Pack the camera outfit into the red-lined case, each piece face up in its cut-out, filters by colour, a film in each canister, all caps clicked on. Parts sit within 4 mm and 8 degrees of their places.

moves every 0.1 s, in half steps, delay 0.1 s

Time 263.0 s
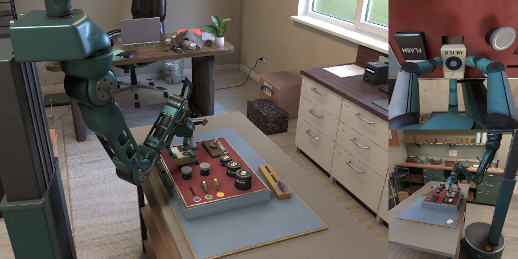C527 R485692582501600500479500402051t500468652i530517652m471517651e448669520

Ri485493495m514495496
Ri485493495m514495496
Ri485493495m514495496
Ri485493495m514495496
Ri485493495m514495496
Ri485493495m514495496
Rt500512496i485493495m514495496
Ri485493495m514495496
R506502501502502501500i485493495m514495496
R511504504i485493495m514496496
R513506506i485493495m514496496
R513506506500502500500i485493495m514496496
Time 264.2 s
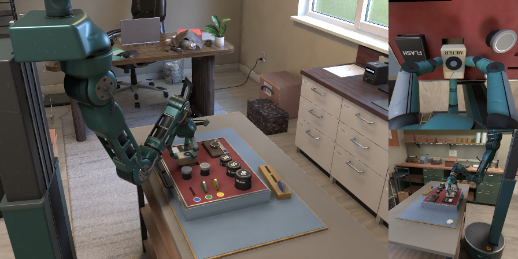C527 R487693583500600500478500402051t500468652i530517652m471517652e448669520

R508506502i485493495m514496496
R502506501i485493495m514496496
R500508500i485493495m514496496
R500510500i485493495m514496496
R500514500i485493495m514496496
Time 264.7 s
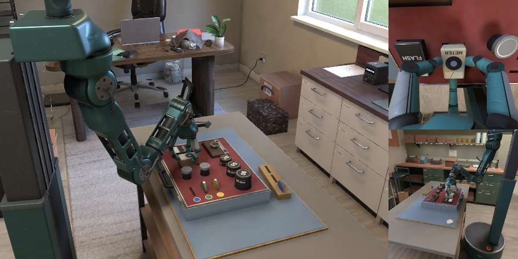C527 R488696584500600500477500403051t500468652i530517652m471517652e449669520

R500518500i485493495m514496496
R500518500i485493495m514496496
R498516499i485493495m514496496
Ri485493495m514496496
R500502500i485493495m514496496
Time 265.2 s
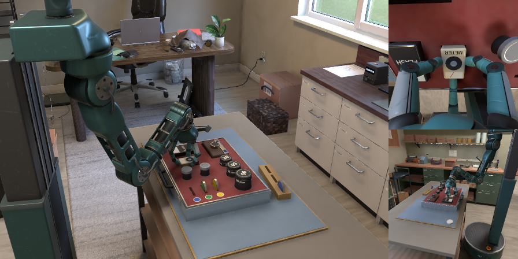C527 R488700583500600500477500403051t500468652i530517652m471517652e447669518

Ri484493495m514496496
Ri484493495m514496496
Ri484493495m514496496
Ri484494495m514496496
R498500499t500509497i488495496m511497497
Rt500503499i496498499m504499499
Rt500499500i501500500m499500500
Rt500499500m499501500
Rt500498500i501501500m498501500
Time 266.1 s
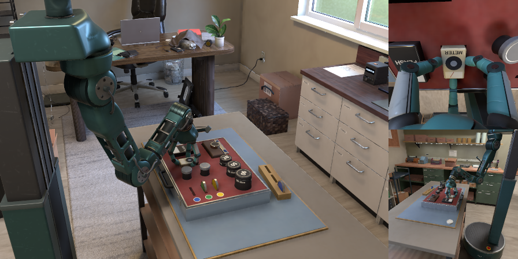C527 R488700584500600500477500403053t500466652i531518652m470517652e447669518

Rt500498500i502501500m498501500
Rt500497500i503502500m497502500
Rm498501500
Rt500497500i501501500
Rm499501500
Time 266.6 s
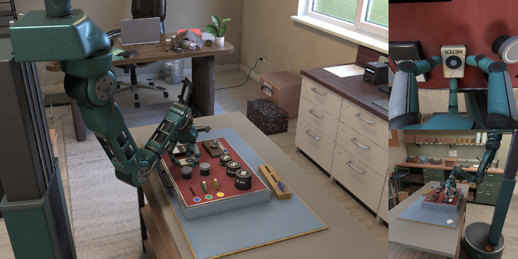C527 R488700584500600500477500403061t500462652i534520652m467519652e447669518

Rt500498500
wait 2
R500486500
R498470503
R490456520502496501500
R480448537500492500500
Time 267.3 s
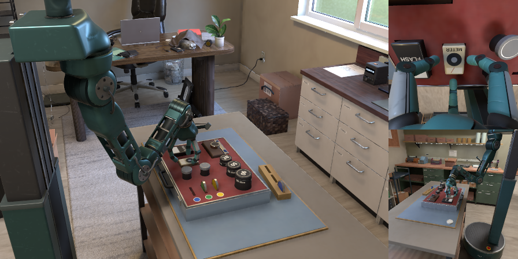C527 R487695585500600501478501402063t500460652i534520652m466520652e449668521

R467454559500488500500
R455468578499486502500
R449484588499484502500
R446494593500482500500
R446502593500482500500
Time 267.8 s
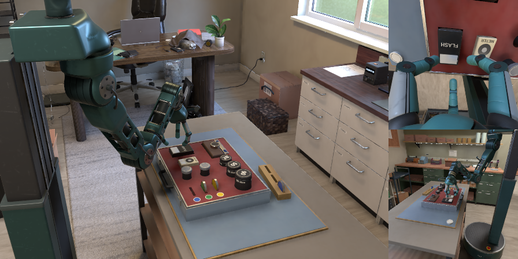C527 R475687606499600500492500400063t500460652i534520652m466520652e449661536

R447502592502482501500
R447502592503482499500
R446504593503482499500
R446504593502482501500
R449506593502482501500
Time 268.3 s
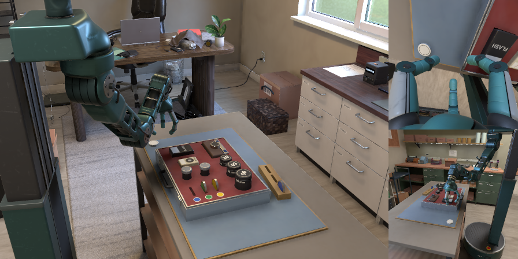C527 R462688628499600500507500400063t500460652i534520652m466520652e446653549

R455508583503484499500
R460512570503486499500
R473512549502490501500
R485510528502494501500
R494506513
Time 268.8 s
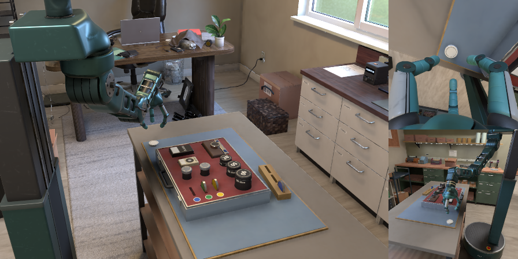C527 R451691647499600499520499402063t500460652i534520652m466520652e443637564

hold
hold
hold
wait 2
R501500498
hold
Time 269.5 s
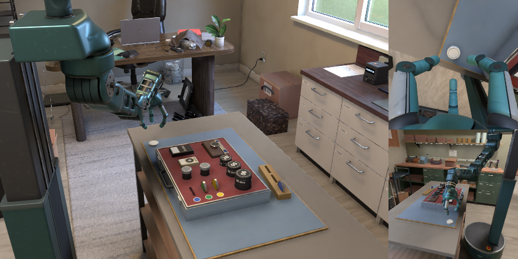C527 R451691648499600500520500402063t500460652i534520652m466520652e443636566

hold
hold
R500504500
R500518500e498518499
R500534500e498536499
R499546497e498546499
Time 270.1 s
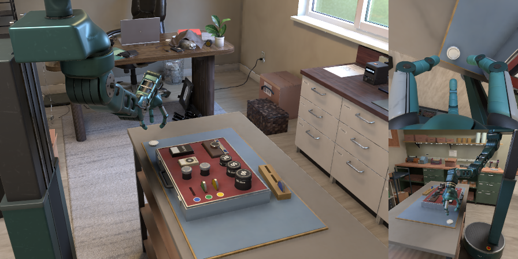C527 R451693648499600500520500402063t500460652i534520652m466520652e443637565

R500550500e500542500
R500548500e500542500
R500538500e500542500
R500522500e500536500
hold
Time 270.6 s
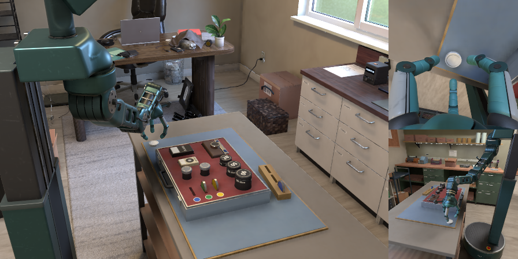C527 R451706648499600500520500402063t500460652i534520652m466520652e443649565

hold
hold
hold
hold
R500502500
R500504500
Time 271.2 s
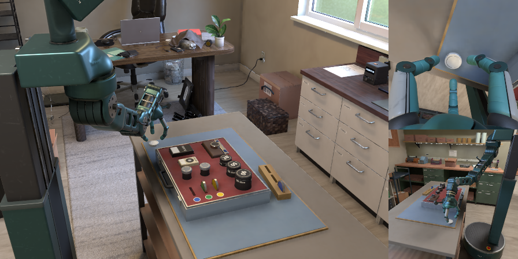C527 R451706648499600500520500402063t500460652i534520652m466520652e443651565

R500504500
hold
hold
hold
R499512497
R499524497499500497500t500507499i492495498m508495499
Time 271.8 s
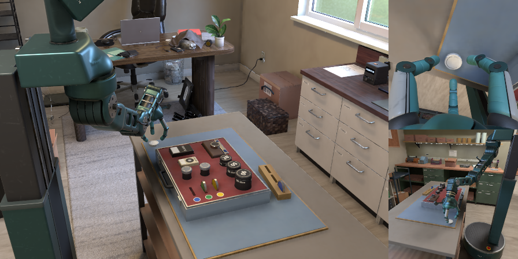C527 R451707648499600500520500402063t500460652i534520652m466520652e443651565

R499528497t500502500i499499500m501499500
R500522500t500505499i494496499m506497499
R500520500t500513497i484491495m515491495
R500516500t500500501i501501501m499501501
hold
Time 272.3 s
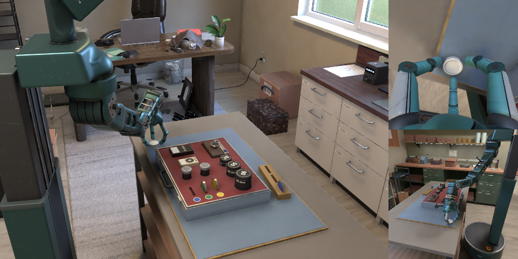C527 R451714647500600500520500402039t500470650i523513650m476514650e443651565

Rt500492502i510506503m491505503
Ri505503501
hold
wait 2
Rt500505500i496498500m504498500
hold
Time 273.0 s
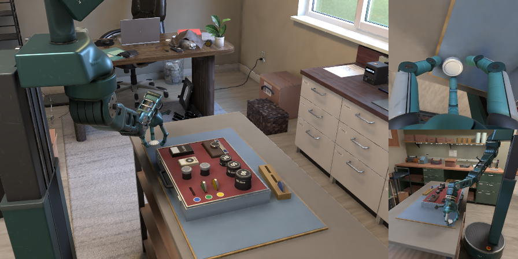C527 R451714647500600500520500402056t500463653i532518652m469518652e443651565

Rt500505500
Rt500505500i496498500m504498500
Ri496498500m504498500
Rt500502500i498499500m502499500
Rt500505498i494496498m506496498
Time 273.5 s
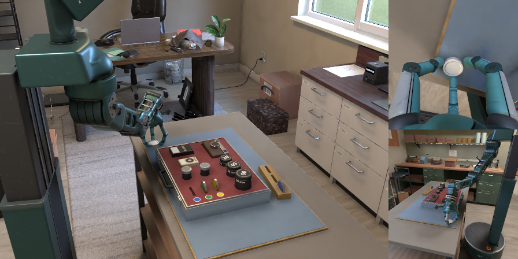C527 R451714647500600500520500402044t500470653i527515652m474515652e443651565

Rt500506498i493496498m507496498
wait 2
R503488499
R508472495
R524456487
R541446475
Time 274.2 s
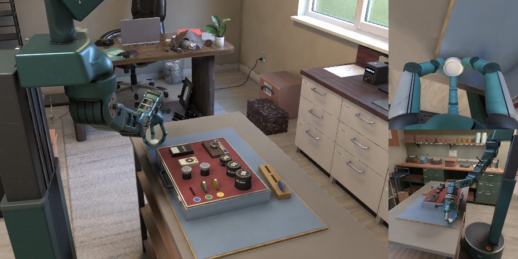C527 R452711646500600500520500402040t500472652i524514652m475514652e444653564

R563448461
R581458451500498500500
R590466447
R591470445
R592474444
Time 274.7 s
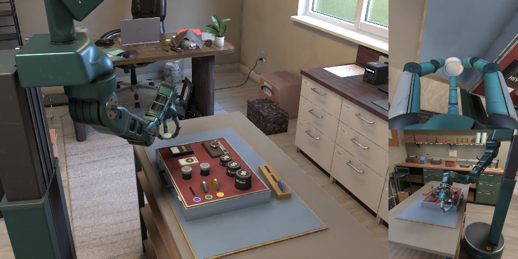C527 R472699635500600501521501402040t500472652i524514652m475514652e454658557

R591476443
R592474444498498499500
R592474444
R591476445
R590480444
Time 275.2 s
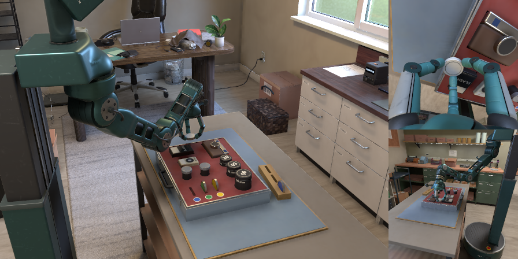C527 R494692621501600500522500402040t500472652i524514652m475514652e465658551

R582486449
R570496458
R548504471
R528508484
R511506493498498499500
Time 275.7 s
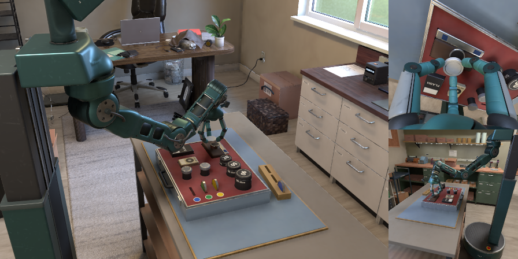C527 R515690608501600500522500402040t500472652i524514652m475514652e477655545

hold
R500500500500500500500
hold
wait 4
R502502504
R506506509
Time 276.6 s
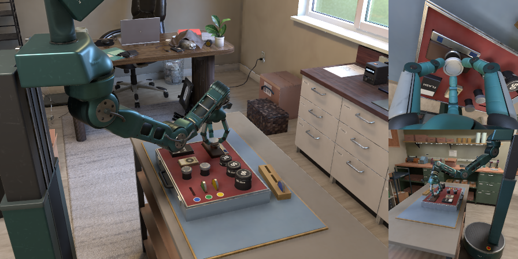C527 R516691608501600500522499403040t500472652i524514652m475514652e477654546

R508508510
R509508508502500501500
R506508506
R502506501
R500508500
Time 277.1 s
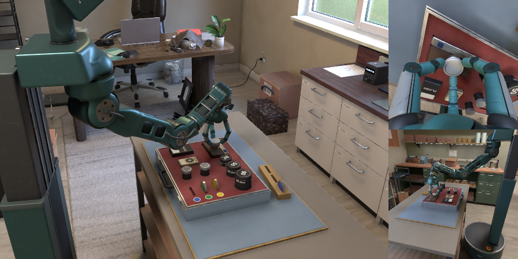C527 R518693610500600500522500403040t500472652i524514652m475514652e478652546

R500512500
R500512500
R500508500i494497498m506496497
R500504500
hold
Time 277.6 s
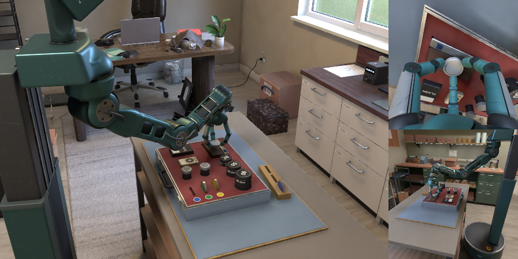C527 R518695610500600500523500403040t500472652i524514652m476514652e478653546

hold
Rt500502499i497499499m503498499
R500496500t500501500i499500500m500500501
R500482500t500499500i501501500m499500500
R500472500t500498500i502501500m499501500
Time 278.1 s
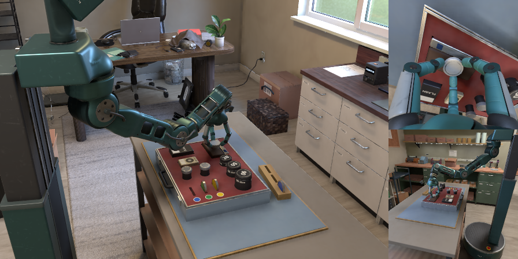C527 R518694610500600500522500403042t500471652i525515652m474515652e478653546

R498478499t500497500i502501500m498501500
Rt500497500i502501500m498501500
Ri502501500m498501500
Rt500498500i502501500m498501500
Rt500502500i498499500m502499500
R500502500t500504500i496498500m504498500
R500504500
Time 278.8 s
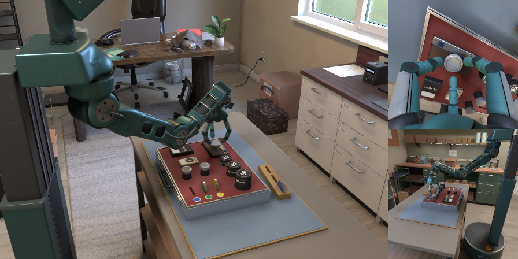C527 R518691610500600500523500403047t500468652i527516652m473516652e478652547

Rt500504500i496498500m504498500
Rt500504500i496498500m504498500
Rt500504500i496498500
Rt500504500i496498500m504498500
Rt500504500i496498500m504498500
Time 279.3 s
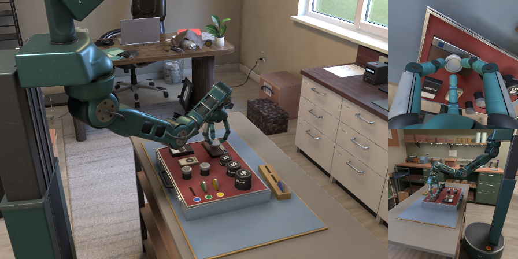C527 R518692610500600500523500403034t500474652i522512652m478513652e478652546

R500502500t500504500i496498500m504498500
Rt500504500i496498500m504498500
Rt500504500i496498500m504498500
Rt500504500i496498500m504498500
Rt500504500i496498500m504498500
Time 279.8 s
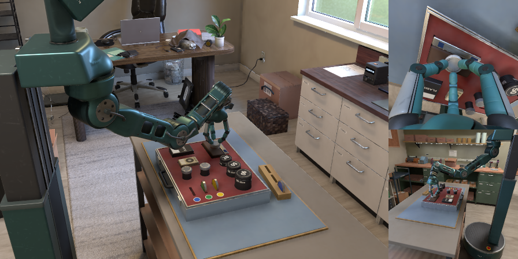C527 R518692610500600500523500403021t500481652i516509652m484509652e478652546

Rt500504500i496498500m504498500
Rt500504500i496497500m504498500
R500502500t500504500i496497500m504498500
Rt500504500i495497500m504498500
R500506500t500504500i495497500m504498500
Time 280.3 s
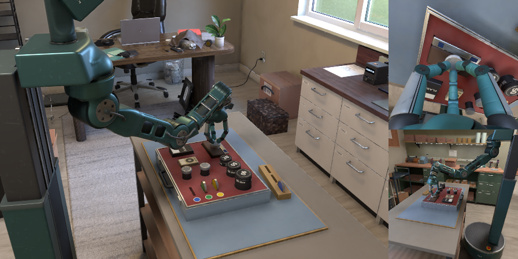C527 R518692610500600500522500403010t500486652i511506653m488507652e478652546

R500512500t500504500i495497500m504498500
R501518498t500504500i495497500m504498500
R498526499t500504500m504498500
R498534499t500505500m504498500
R497540501t500506497i492495495m508495495
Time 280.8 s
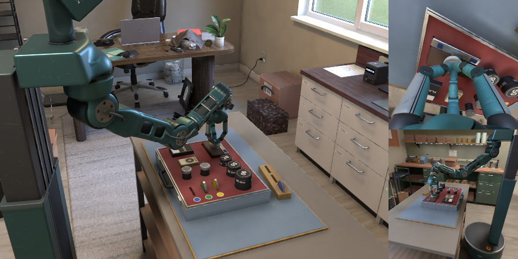C527 R518693610501600502522501403000t500491653i506504653m492504653e478652546

R497544501t500518489i477487483m523487484
R497548501t500528480i465480468m534480469
R497550498t500530478i463479464m536479465
R496550500m535480466
R496550500i464479465
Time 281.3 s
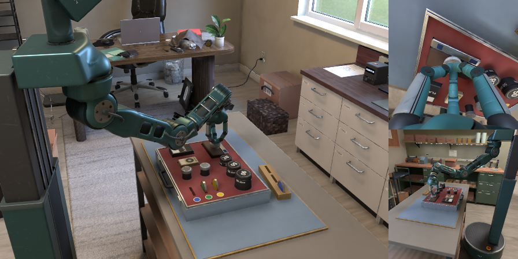C527 R518693610502600502522502403000t500494651i505503651m495503651e478653546

hold
hold
R496540500t500525482i467481470m531482471
R496530500t500508493i485491488m514492488
R496520500t500488500i508505499m492505499
R496506500t500481501i517510501m484510501
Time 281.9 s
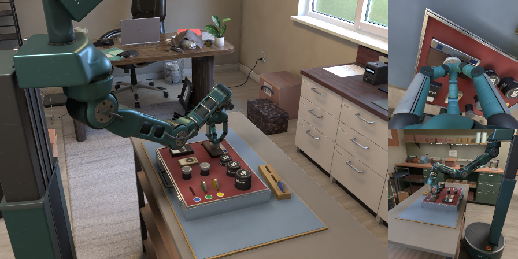C527 R518694610501600501522501403000t500492650i506503650m494504650e478653546

R497488498
R501472494t500484503i514508503m487508503
R517460480500504500500t500494501
R533460464500510500500t500499501i502501501m498501501
R551470447500516500500
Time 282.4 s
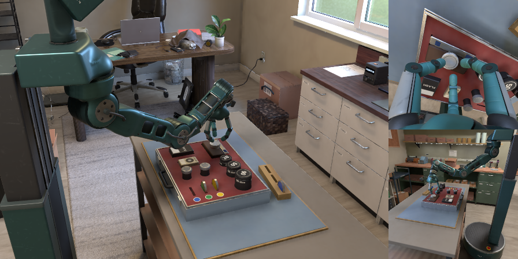C527 R520687608501600500520500402036t500473652i522513652m478513652e479652546

R563484435499518502500
R570496428499520502500t500501500
R572502427500520500500
R571506426500520500500
R571506426500520500500
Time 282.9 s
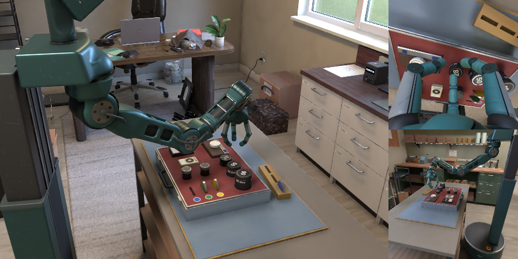C527 R540685587500600500501500400035t500474653i522513653m478513653e489651535

R571506426498520499500
R571504426498522499500
R571504429501522498500
R570506428501520498500
R570506428500520500500
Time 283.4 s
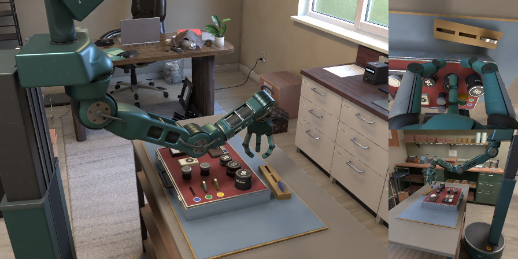C527 R557686569500600501483501401035t500475653i522513653m478513653e496648527

R570506428500520500500
R563510435498518499500
R551514447499514497500
R536514463501510498500
R520510479500506500500
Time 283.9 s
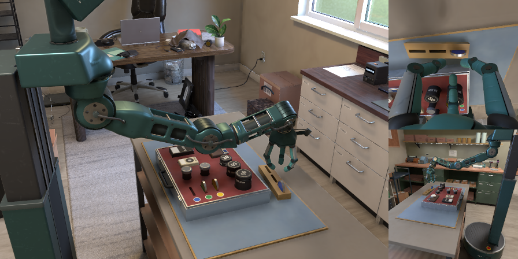C527 R573689552500600500468501405035t500475653i522513653m478513653e504640518

R510504492
hold
R500502500
hold
hold
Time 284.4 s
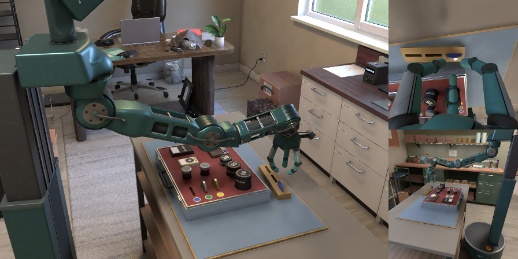C527 R575690551500600500466500406035t500475653i522513653m478513653e506637516

hold
R500504500
R500514500e497520501
R500526500e497532501
R500528500e497532501
R500512500e497514501
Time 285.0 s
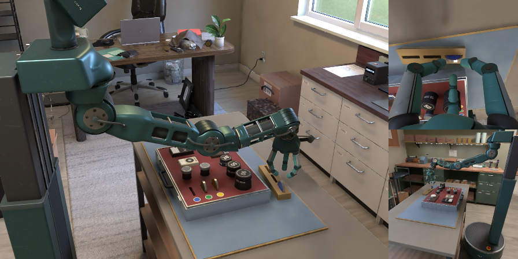C527 R575694550500600500466500406035t500475653i522513653m478513653e506641516

hold
hold
hold
hold
R502504501
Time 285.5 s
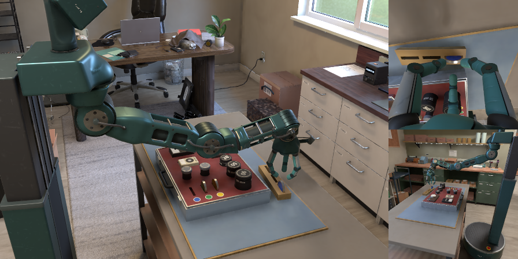C527 R575695550500600500466500406035t500475653i522513653m478513653e506642516

R500506500
R500504500
hold
hold
R503516499500498500500
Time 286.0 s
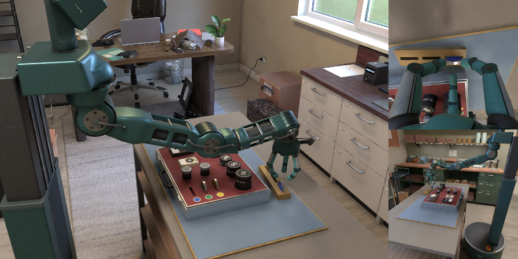C527 R575696551500600500466500406035t500475653i522513653m478513653e506642516

R504532498500494500500
R504536498
R503530499499498497500
R500524500
R498520499
